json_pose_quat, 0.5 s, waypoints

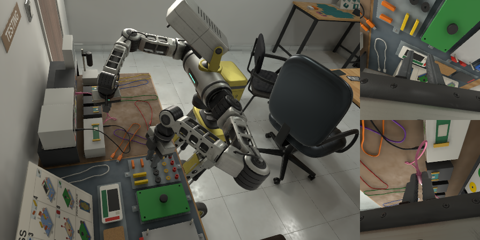R 479 -58 137, 3 -31 -95, 99 10 0, 10. L 354 299 184, 25 7 -97, -25 97 0, 26. Base. Camera 523 797 902, -32 -65 -69, -94 30 15
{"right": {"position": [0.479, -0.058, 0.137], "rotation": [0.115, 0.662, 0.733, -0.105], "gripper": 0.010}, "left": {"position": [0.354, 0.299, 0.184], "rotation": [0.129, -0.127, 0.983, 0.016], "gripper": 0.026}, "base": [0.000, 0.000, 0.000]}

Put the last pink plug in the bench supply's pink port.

{"right": {"position": [0.510, -0.033, 0.145], "rotation": [0.143, 0.377, 0.913, -0.057], "gripper": 0.000}, "left": {"position": [0.354, 0.300, 0.185]}}
